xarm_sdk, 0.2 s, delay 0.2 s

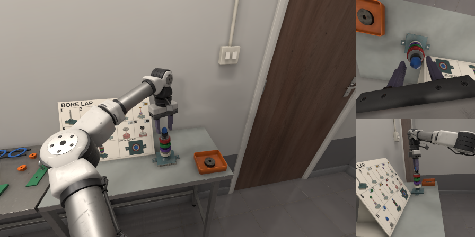R 813 -80 180, -1 1 -100, -37 93 1, 48. Base. Camera 258 -20 551, 85 -19 -50, -22 -98 0
arm.set_servo_cartesian([812.5, -80.5, 180.2, 179.5, -0.3, -158.3])
arm.set_gripper_position(369)
base.move(0.0, 0.0, 0.0)

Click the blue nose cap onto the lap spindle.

arm.set_servo_cartesian([812.6, -80.5, 193.2, 179.5, -0.3, -158.3])
base.move(-0.1, 0.0, 0.0)
